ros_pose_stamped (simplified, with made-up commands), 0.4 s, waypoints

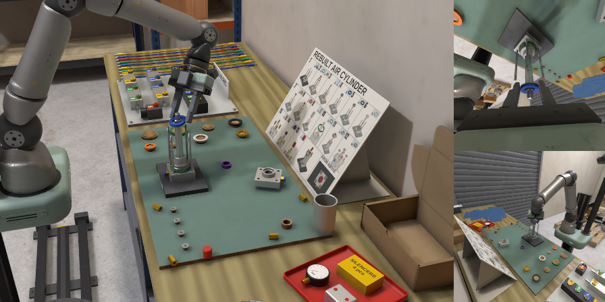R 459 -89 1059, -40 -40 -82, 71 -71 0, 39. Base. Camera 242 -1351 1667, 23 84 -49, 96 -27 -1
pose: {position: {x: 0.4590, y: -0.0894, z: 1.0594}, orientation: {x: 0.882, y: 0.366, z: -0.274, w: 0.113}}
gripper: {position: 0.0385}
base: {forward: 0.0000, left: 0.0000, turn_left: 0.000}

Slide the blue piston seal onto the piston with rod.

pose: {position: {x: 0.4590, y: -0.0896, z: 1.0005}, orientation: {x: 0.882, y: 0.366, z: -0.273, w: 0.113}}
